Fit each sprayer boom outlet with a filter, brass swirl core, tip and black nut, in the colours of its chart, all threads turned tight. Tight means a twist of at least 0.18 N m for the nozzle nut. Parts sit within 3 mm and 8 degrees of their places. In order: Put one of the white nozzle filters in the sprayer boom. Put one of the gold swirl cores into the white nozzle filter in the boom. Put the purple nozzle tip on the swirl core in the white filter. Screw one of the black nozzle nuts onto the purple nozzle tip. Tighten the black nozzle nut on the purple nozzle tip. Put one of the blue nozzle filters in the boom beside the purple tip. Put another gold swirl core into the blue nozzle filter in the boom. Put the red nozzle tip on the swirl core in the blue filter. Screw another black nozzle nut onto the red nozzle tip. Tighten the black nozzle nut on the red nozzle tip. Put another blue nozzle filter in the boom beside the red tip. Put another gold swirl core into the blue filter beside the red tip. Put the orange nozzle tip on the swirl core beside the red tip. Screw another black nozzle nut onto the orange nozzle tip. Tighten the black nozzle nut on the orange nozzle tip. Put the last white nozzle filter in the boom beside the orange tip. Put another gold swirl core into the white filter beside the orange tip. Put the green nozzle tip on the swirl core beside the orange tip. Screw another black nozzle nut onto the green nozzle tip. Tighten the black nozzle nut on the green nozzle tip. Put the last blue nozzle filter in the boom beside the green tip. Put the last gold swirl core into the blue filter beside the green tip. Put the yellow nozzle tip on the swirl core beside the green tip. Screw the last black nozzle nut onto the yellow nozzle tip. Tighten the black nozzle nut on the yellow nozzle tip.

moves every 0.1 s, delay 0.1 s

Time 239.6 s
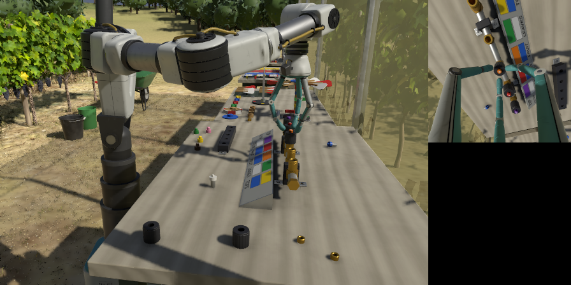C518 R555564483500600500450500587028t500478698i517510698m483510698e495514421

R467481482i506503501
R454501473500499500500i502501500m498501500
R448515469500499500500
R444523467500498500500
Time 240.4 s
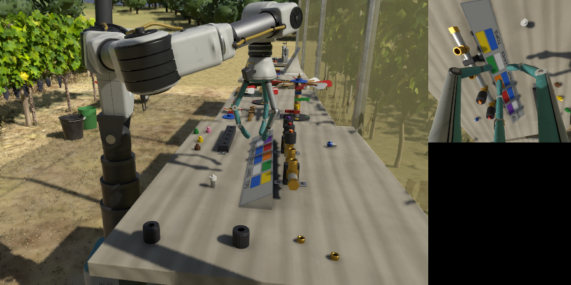C518 R527567465501600500448500585039t500474700i522513699m477513699e470512402

R444529468
R445528469
R449527472499499501500
R457523477499498501500
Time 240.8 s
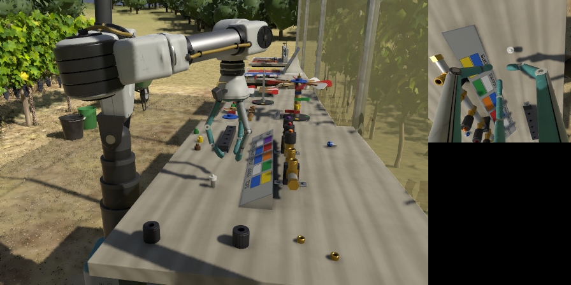C518 R509577455501600500446500584039t500474700i522513699m477513699e448513394

R469518483
R482510490500499500500
hold
hold
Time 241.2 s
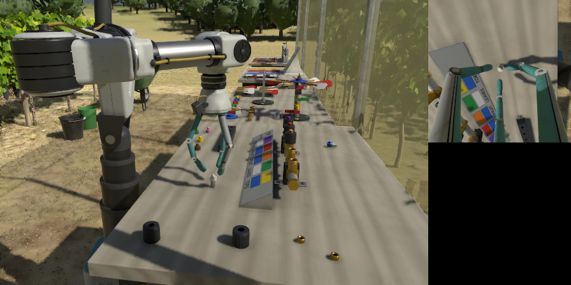C518 R499583449500600500445500584039t500474700i522513699m477513699e433511391

hold
hold
R498511502t500505500i496498500m504498500
R498521502t500506500
R498521502t500506500i496497500m504498500
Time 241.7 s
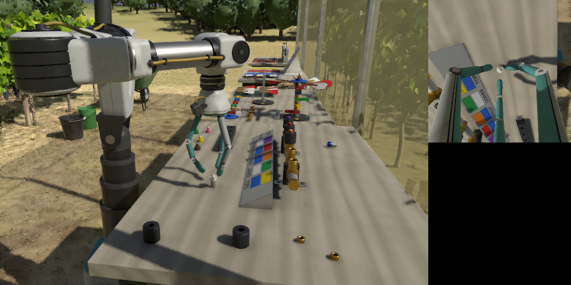C518 R499584449500600500445500584038t500475700i522513699m478513699e432511391

R498512501t500506500i496497500m504498500
Rt500506500i496497500m504498500
Rt500506500i496498500m504498500
Rt500506500i496498500m504498500
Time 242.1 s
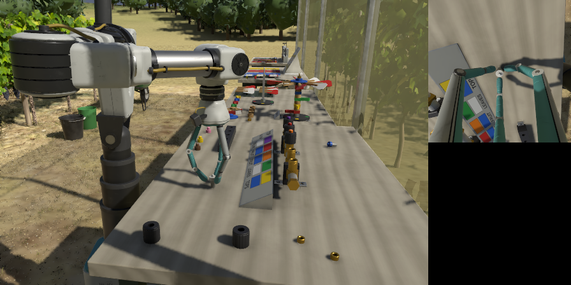C518 R499589449500600500445500584025t500482700i517509699m483510699e432511391

Rt500506500i496498500m504498500
Rt500501500i496498500m504497500
Rt500503499i498499499m502498499
Rt500507497i493496497m507495497
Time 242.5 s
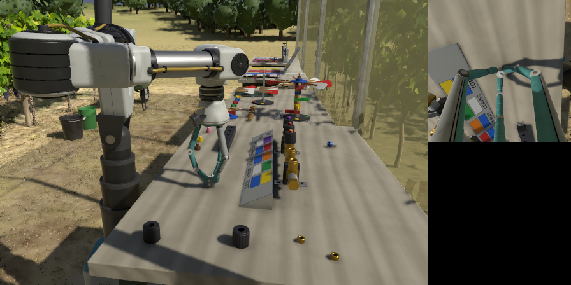C518 R499589449500600500445500584016t500488700i513508700m486509700e432511391

Rt500512496i489494495m512493495
R499493501t500511496i488493495m513492495
R499484501t500509497i490493496m512493495
R507474503500497500500t500508497i491494497m511493496
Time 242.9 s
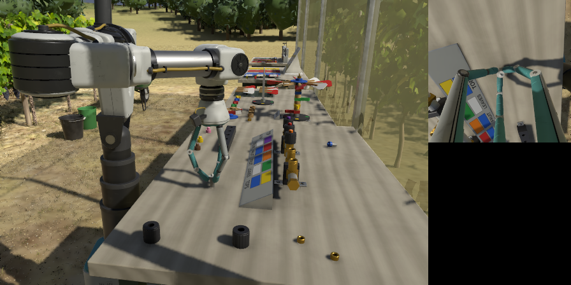C518 R499589449500600500445500584014t500490699i512507699m486508699e432511391

R521468507500493500500m510494496
R537467511500489501500i491495497
R550467515500486501500t500507498
R557469517500484500500m509494497
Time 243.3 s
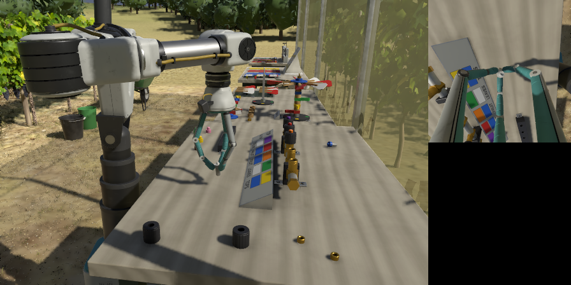C518 R502582450500600500442500581014t500490699i512507699m487509699e438512391

R560470518500483500500e560503517
R561472518500483499500i492495497e559499521
R562474518499483499500
R562476518499483499500
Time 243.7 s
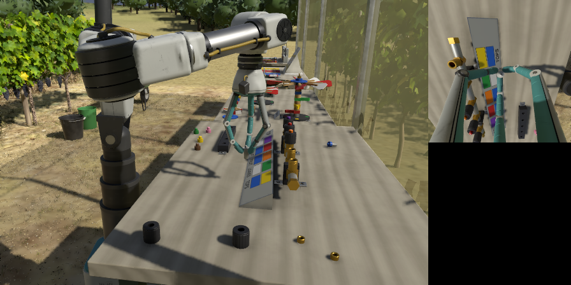C518 R523571455499600501426499568014t500490699i512507699m486509699e459514397

R562479518499483499500
R556485516500483499500
R545494514500483499500
R530499510500486499500
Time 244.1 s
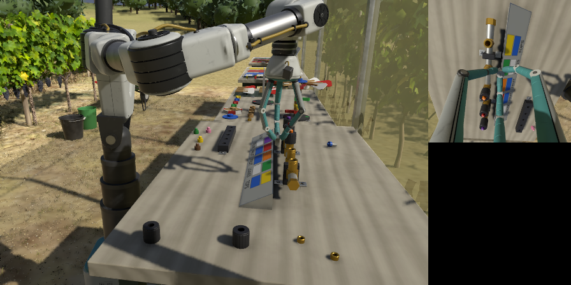C518 R542565460499600500416499554014t500490699i512507699m486509699e477513407

R516501505
hold
hold
hold
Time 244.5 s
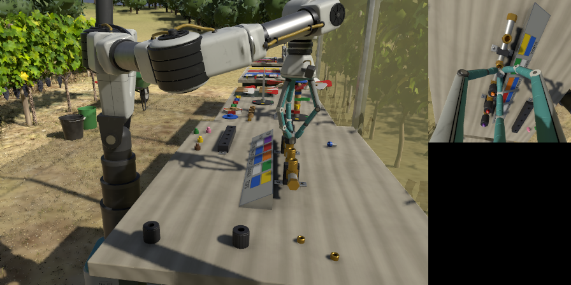C518 R552565463500600500409500542014t500490699i512507699m486509699e483513411

hold
R499500502
R499502501
R499504501
R499506501
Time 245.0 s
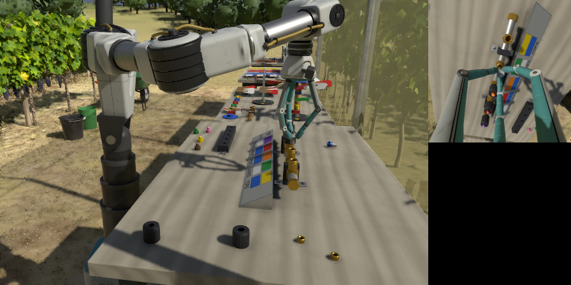C518 R552565463500600500409500541014t500490699i512507699m486509699e483513411

R499506501
R499506501t500506498i491496497
R499506501
R499507501
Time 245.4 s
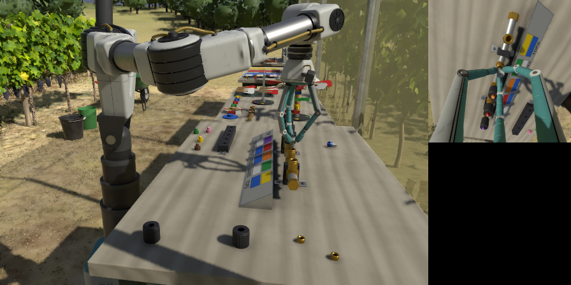C518 R552568463500600500409500542014t500489699i512507699m486509699e483514411

R499507501
R499506501
R499506501
R499506501
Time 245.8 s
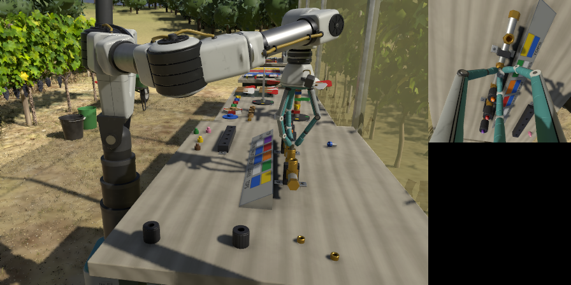C518 R552570463500600500409500542014t500489699i512508699m486508699e483515410

R500506501
R500506501
R500506501
R500506501
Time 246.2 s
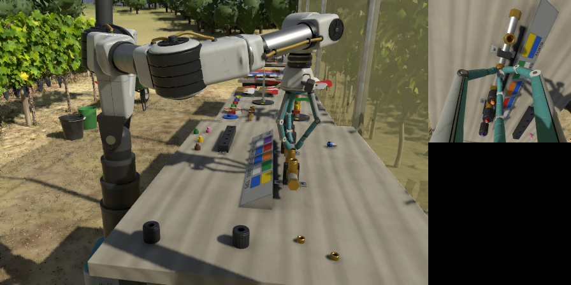C518 R552572463500600500409500542014t500489699i512508699m486508699e482516410

hold
R499499501
hold
hold
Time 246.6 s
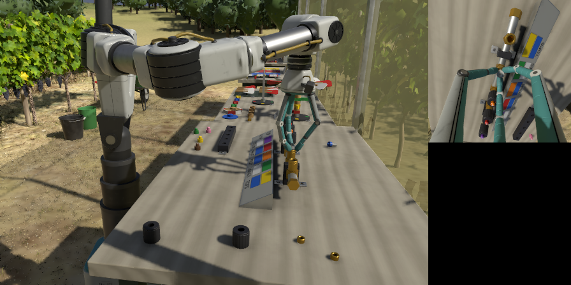C518 R552573463500600500409500542014t500489699i512508699m486508699e482516410

Ri493495498m510495496
hold
hold
R499498501500499500500i493496498m509495497
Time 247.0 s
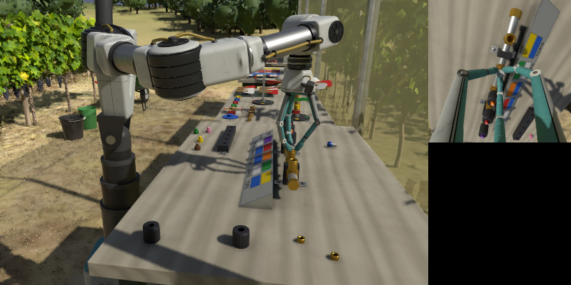C518 R552573463500600500409500542014t500489699i512507699m487509699e482516410

R499498501500498500500t500502499i497498499m504498499
Rt500499500i500501500m499500500
Ri501501500m499500500
Rt500498500i501501500m498501500
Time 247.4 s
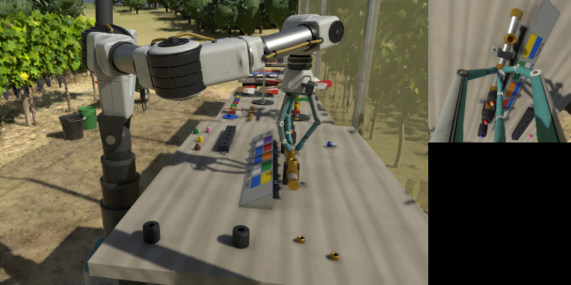C518 R552573463500600500408500540017t500488699i513508699m486509699e482516410

Rt500498500i502501500m498501500
Rt500496500i503502500m497502500
Rt500491500i505503500m495502500
Ri504502500m497501500
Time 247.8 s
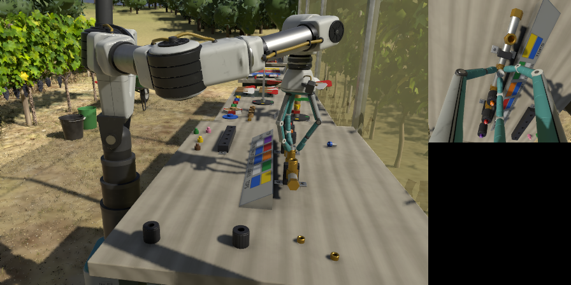C518 R553573463500600500408500540021t500486699i515509699m484511699e482516410

Rm499500500
R499493501t500499500i500499500m501499500
R499484501500501499500t500501500
R499470501500503499500m501499500
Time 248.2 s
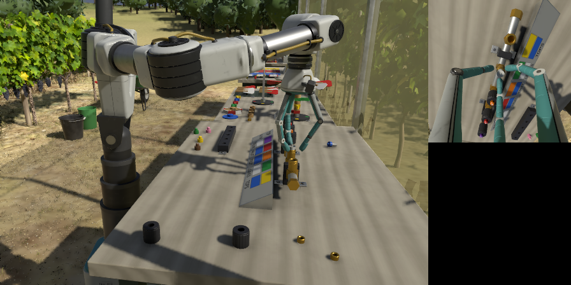C518 R553572463500600500408500540031t500478699i519511699m481511699e482516410

R499457501
R499455493499504500500
R499465479499505500500
R499483462500506500500
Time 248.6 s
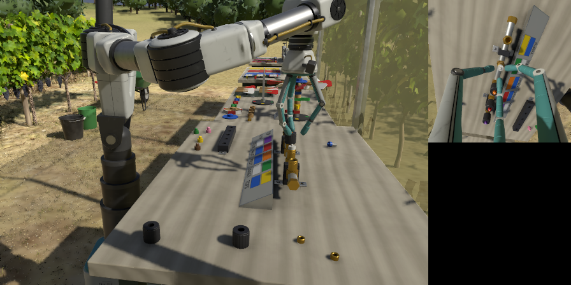C518 R553562462501600500410501543029t500479699i518510699m482511699e483512411

R499501447500505500500
R499513439500505500500
R500520436500505500500
R500522435500506500500
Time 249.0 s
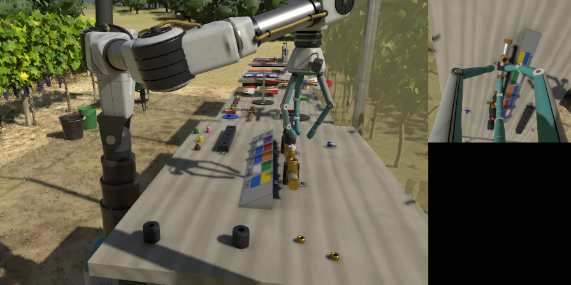C518 R553560445500600500413500549029t500479699i518510699m482511699e477511406

R499523435499505500500
R499523436499505500500
R499524436499505500500
R499524436499506499500
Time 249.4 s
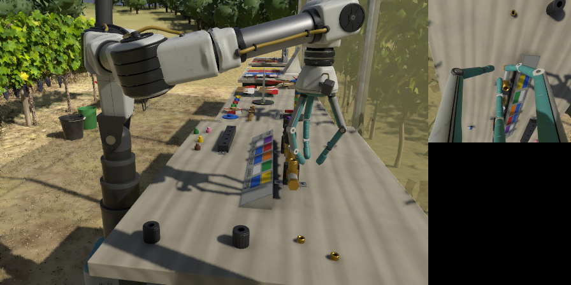C518 R553567426500600500415500553029t500479699i518510699m482511699e469513402

R499525436499506499500
R499524436499506499500
R499525437500505500500
R499525437500505500500e501503501
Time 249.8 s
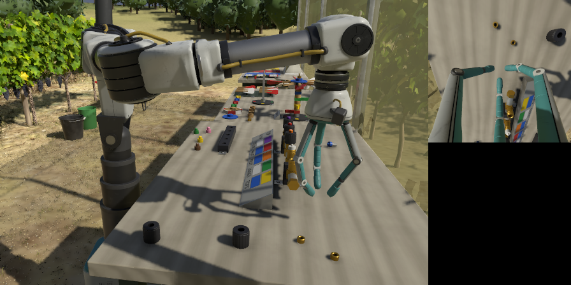C518 R553577402500600500419500559029t500479699i518510699m482511699e464515399

R499525438499505500500e505503503
R499522444499505499500
R499519454499505499500
R499514469499504499500
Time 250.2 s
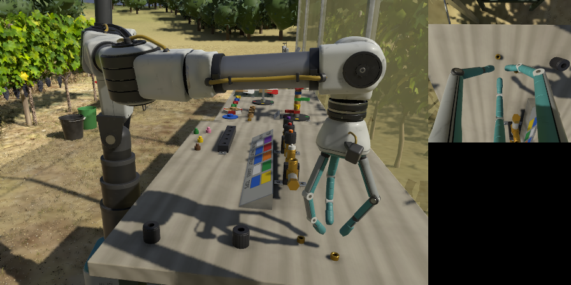C518 R553585382500600501423500564029t500479699i518510699m482511699e465516400

R499507484
R499502494
R499499499499501500500
hold
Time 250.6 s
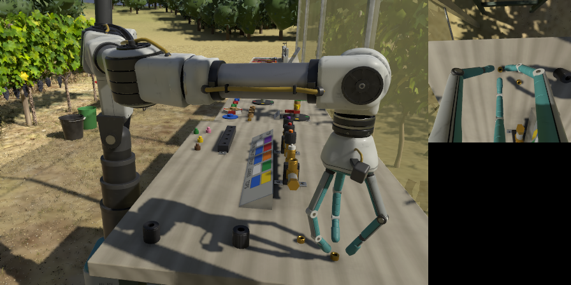C518 R554588375500600500425500566029t500479699i518510699m482511699e466517400

hold
R498508503t500503500i498499500m502499500
R498517504t500502499i497499499m503498499
R497517503t500506499i492496498m508495498
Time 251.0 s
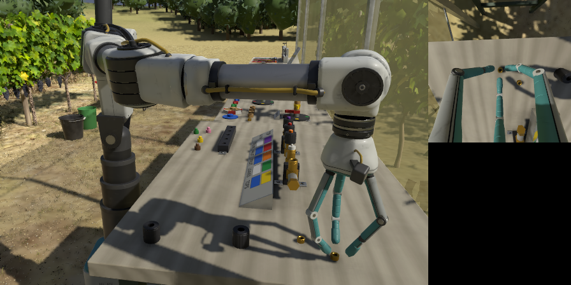C518 R554589375500600500425500566028t500480699i518510699m482510699e466517400

R498510502t500499500i500501500m500499500
Rt500503499i497498499m503498499
Rt500499501i502501502m498501502
Rt500503499i496498499m504498499
Rt500504499i494496498m506497498
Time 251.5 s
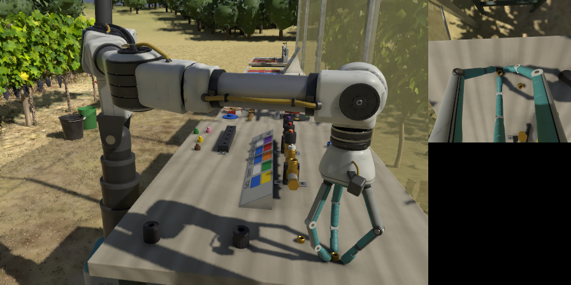C518 R553594376500600500425500566019t500484698i514508698m487507698e466519400

Rt500503500i498498500m503499500
R498499502500499500500i499499502m501499502
R498500502t500499501i500500501m500500501
Rt500503498i494497497m506497497
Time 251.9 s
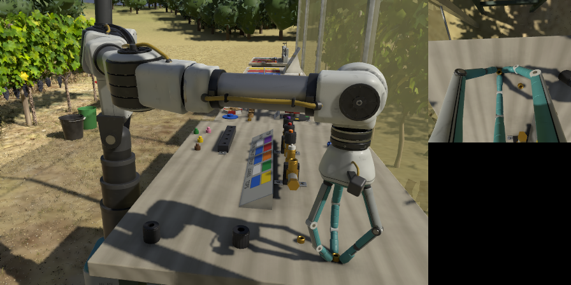C518 R553594376500600500425500566013t500486699i511506698m490506698e466519400

R499500501500499500500t500507497i489494495m511494495
R499499501t500508497
Rt500508498i489494496m510494496
hold
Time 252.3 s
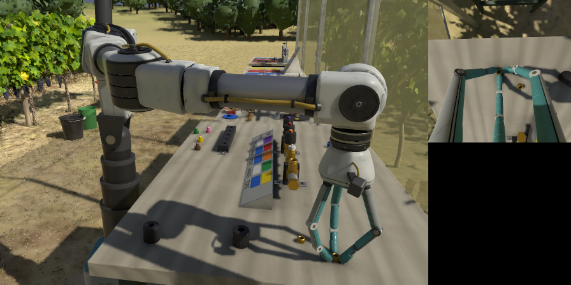C518 R553594376500600500424500565010t500487698i509506698m492505698e466519400

R499497501t500507498i490494497m509495497
R499489501t500506498i492494497m508496497
R498479504500499499500t500504499i495496498m505497498
R498472517500495499500t500503499
